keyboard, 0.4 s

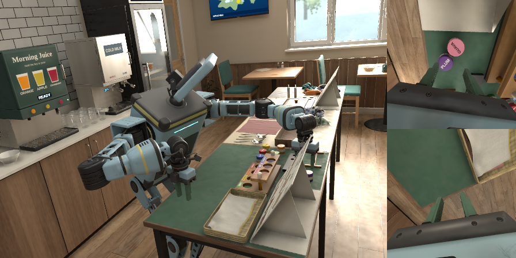R -113 636 1047, -1 100 0, 75 1 -66, 41. L 444 690 1293, -1 100 1, -78 -1 63, 59. Base. Camera 769, -4 33 94, 99 12 0

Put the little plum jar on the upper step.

L> d13 f5 s6 e3
